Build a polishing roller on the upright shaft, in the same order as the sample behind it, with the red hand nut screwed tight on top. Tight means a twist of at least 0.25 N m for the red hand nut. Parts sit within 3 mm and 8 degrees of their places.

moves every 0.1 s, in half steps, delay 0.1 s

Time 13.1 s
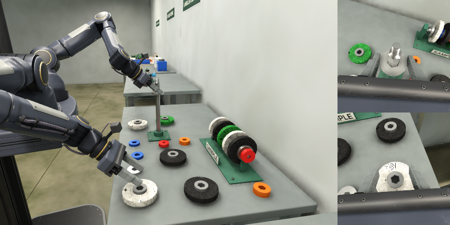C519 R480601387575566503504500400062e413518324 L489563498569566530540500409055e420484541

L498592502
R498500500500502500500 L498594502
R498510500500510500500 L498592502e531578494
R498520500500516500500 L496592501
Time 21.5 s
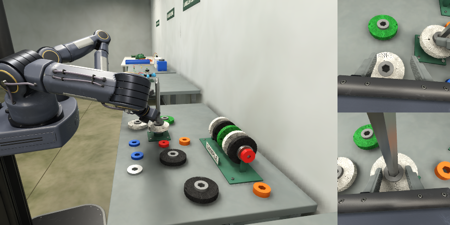C519 R487598495545565561580500440055e474534386 L460596522575565515520500402070e405504568

R515484401500522500500 L507526382500532500500
R531496399500530500500 L505526386500532500500
R543502399500534498500 L505526386500532502500
R545506399500532498500 L504524390500530502500
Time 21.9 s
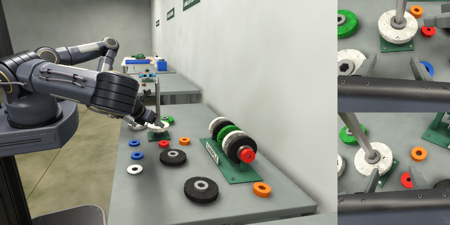C519 R489594474554565553570500429062e468532369 L461602496576565497496500400070e419514558

R547506399500532498500 L502518409500526500500
R547506399500532498500 L501514434500520500500
R547506403500530500500 L498506466e517502478
R549506400500532500500
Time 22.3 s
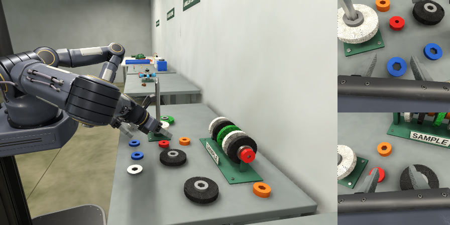C519 R499596452566564539552500414062e460532355 L462606476573566483477501403070e428520548

R547506399500532498500e460502454
R545508399500532498500e461506461 L498500502
R545506401500530498500e463500463
R545504401500530498500
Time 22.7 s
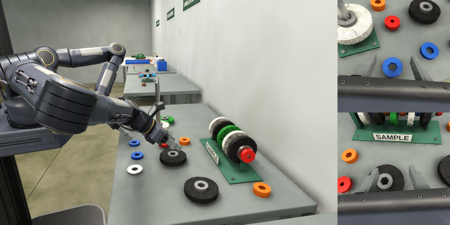C519 R510598430573564523530500405062e451532345 L462607475573566482476500403070e429520546

R545506399500532500500
R546506397500532500500
R545506399500532498500
R541504404498530498500
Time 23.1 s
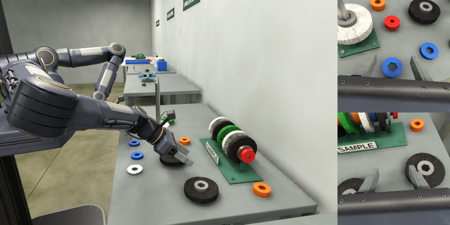C519 R520600408577564506507500400062e444530339 L462607475573566482476500403070e429520546

R532504424498524500500
R524502443500518500500
R512500473500510498500
R501498492
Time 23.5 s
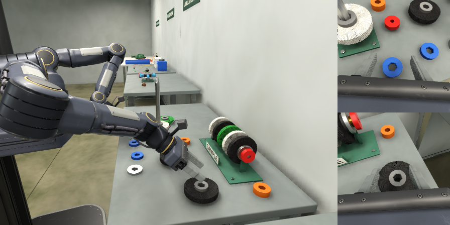C519 R527601391577564492490500400062e442530337 L462607475573566482476500403070e429520546

hold
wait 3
R497498504
hold
R497496504
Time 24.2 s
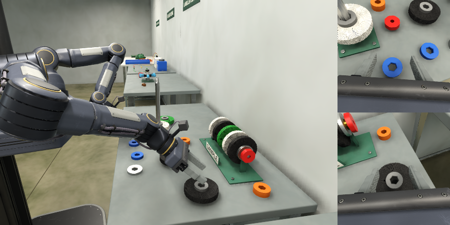C519 R528601389577563490487500401062e442530337 L462606475573566482476500403070e429520546

hold
hold
hold
L500510502500494500500
L500522502500486500500
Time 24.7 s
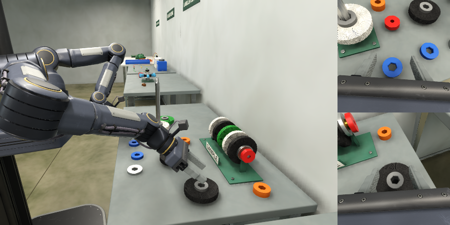C519 R528601390577563490487500401062e442530337 L462607475573566482476500403070e429520546

L498530502500482500500
L498532502500484500500
L498534502500490500500
L498532502
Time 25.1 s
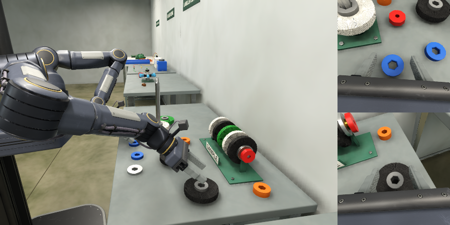C519 R528601390577563490487500401062e442530337 L462612475575566490487500401070e431528543

L498518502
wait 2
L498498502500500500460
L498498502500500500460
L498498502498500498460
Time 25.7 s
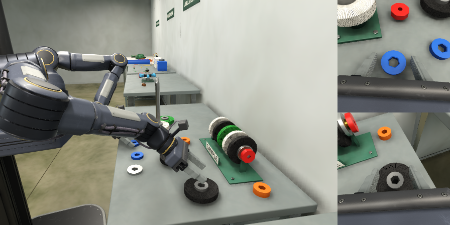C519 R528601390577563490487500401062e442530337 L462617475575566492489500401070e431532542

hold
L498500500500500500460
L498500500500500500460
L498494500500500500490
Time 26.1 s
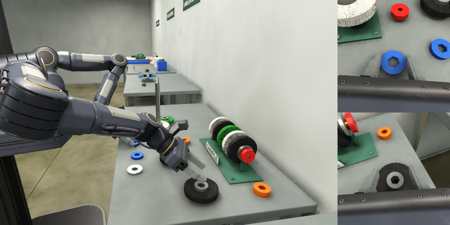C519 R528601390577563490487500401062e442530337 L462617475575565491489500401049e431533542

L498470502500500500490
L498440500500500500490
Re500500500 L498412500e497422506
L498396500
